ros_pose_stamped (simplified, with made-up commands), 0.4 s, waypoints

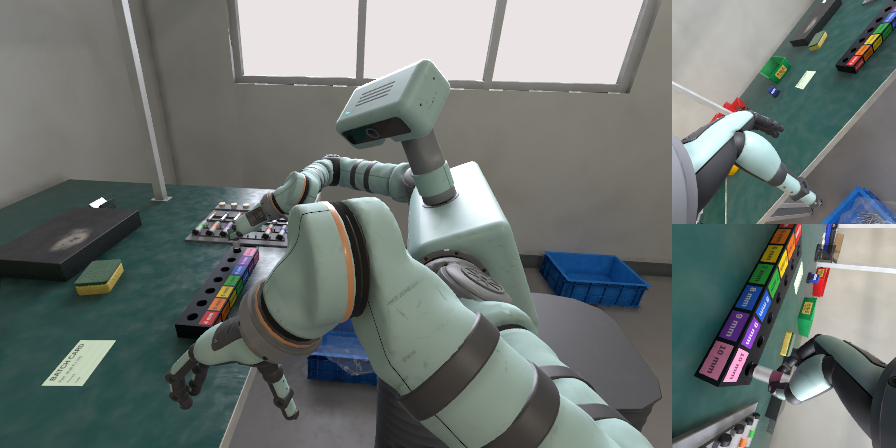R 608 -73 77, 65 -40 -64, 52 85 0, 5, tips 12 27 104, 13 52 105, 6 38 53. L 355 434 193, 0 0 -100, -100 0 0, 81, tips 13 10 103, 18 -89 104, 3 -90 105. Base. Camera 224 648 494, 17 -88 -44, -98 -19 1
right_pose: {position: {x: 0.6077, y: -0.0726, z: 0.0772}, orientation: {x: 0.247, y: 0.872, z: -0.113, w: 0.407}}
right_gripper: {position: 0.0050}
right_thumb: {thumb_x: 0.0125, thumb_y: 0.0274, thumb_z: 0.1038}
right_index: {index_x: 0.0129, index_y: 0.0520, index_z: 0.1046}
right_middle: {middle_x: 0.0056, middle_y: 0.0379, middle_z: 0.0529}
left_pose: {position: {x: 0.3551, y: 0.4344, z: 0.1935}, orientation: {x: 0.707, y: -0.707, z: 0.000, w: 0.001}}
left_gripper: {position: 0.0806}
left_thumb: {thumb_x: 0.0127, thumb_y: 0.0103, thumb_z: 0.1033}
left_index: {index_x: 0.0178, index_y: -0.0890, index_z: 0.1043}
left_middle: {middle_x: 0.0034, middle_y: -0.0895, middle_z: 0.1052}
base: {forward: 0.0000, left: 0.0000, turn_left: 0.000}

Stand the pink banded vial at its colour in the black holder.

right_pose: {position: {x: 0.6072, y: -0.0731, z: 0.0574}, orientation: {x: 0.249, y: 0.873, z: -0.109, w: 0.404}}
right_gripper: {position: 0.0000}
right_thumb: {thumb_x: 0.0138, thumb_y: 0.0407, thumb_z: 0.0994}
right_index: {index_x: 0.0150, index_y: 0.0386, index_z: 0.0998}
right_middle: {middle_x: 0.0055, middle_y: 0.0374, middle_z: 0.0536}
left_pose: {position: {x: 0.3552, y: 0.4343, z: 0.1935}, orientation: {x: 0.707, y: -0.707, z: 0.000, w: 0.001}}
base: {forward: 0.0000, left: -0.0001, turn_left: 0.000}
